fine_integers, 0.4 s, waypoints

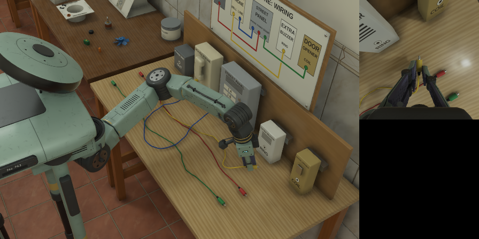R 707 -281 76, 24 -11 -96, -53 -85 -3, 13. Base. Camera -34 -1025 1236, 38 63 -68, 86 -51 1
70745,-28130,7615,29509,-8572,4140,1256,0,0,0

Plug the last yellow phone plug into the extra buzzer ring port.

73273,-23396,7975,31121,-1112,3940,0,-3,-3,1
